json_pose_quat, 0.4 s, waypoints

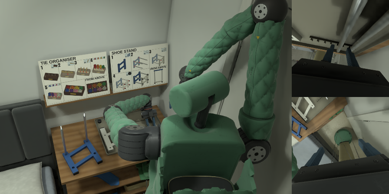R 444 -15 581, 0 0 -100, 0 -100 0, 110. L 808 88 52, -61 -22 -77, 34 -94 0, 38. Base. Camera -689 285 1579, 77 -7 -64, -3 -100 7
{"right": {"position": [0.444, -0.015, 0.581], "rotation": [0.001, 1.000, 0.000, -0.001], "gripper": 0.110}, "left": {"position": [0.808, 0.088, 0.052], "rotation": [0.059, 0.925, 0.162, -0.337], "gripper": 0.038}, "base": [0.000, 0.000, 0.000]}

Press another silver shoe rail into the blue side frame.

{"right": {"rotation": [0.001, 1.000, 0.000, -0.002]}, "left": {"position": [0.807, 0.088, 0.035]}}
